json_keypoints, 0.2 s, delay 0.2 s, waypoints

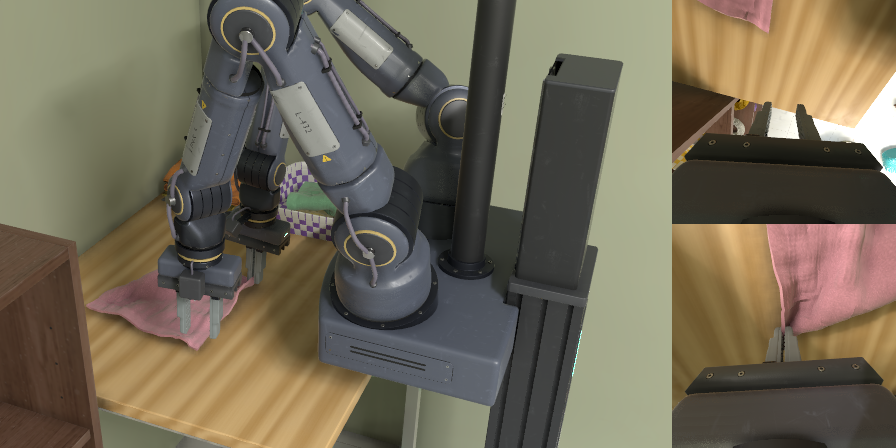R 371 -51 26, 7 0 -100, 100 -2 7, 3. L 308 261 131, 5 0 -100, -98 -18 -5, 35. Base. Camera -228 1159 866, 30 -83 -48, -93 -36 3
{"right": {"points": [362.7, -51.2, 145.8, 359.6, -51.0, 25.3, 382.2, -51.5, 26.9]}, "left": {"points": [302.3, 261.5, 250.9, 281.6, 256.6, 129.6, 335.4, 266.3, 132.4]}, "base": [0.0, 0.0, 0.000]}

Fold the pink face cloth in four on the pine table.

{"right": {"points": [344.1, -71.2, 141.0, 342.4, -71.5, 20.6, 362.3, -71.6, 22.0]}, "left": {"points": [302.3, 261.9, 250.8, 281.7, 257.0, 129.5, 335.4, 266.6, 132.3]}, "base": [0.2, 0.4, 0.000]}
